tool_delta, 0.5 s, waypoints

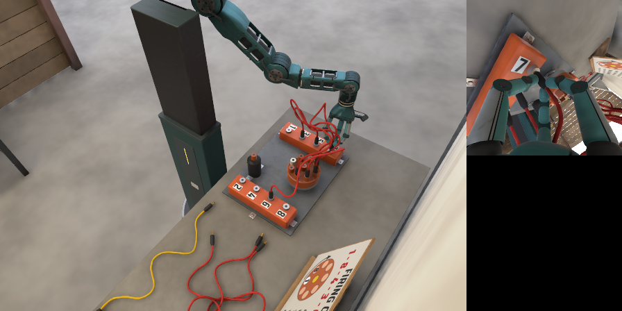R 309 1070 930, -31 76 -57, -37 -65 -67, 14, tips 0 -21 153, 10 6 150, -11 7 151. Base. Camera 1180, -6 77 64, 100 8 0

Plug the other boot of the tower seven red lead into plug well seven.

R502495510500500500486t500500500i482490488m518490488 B500500500
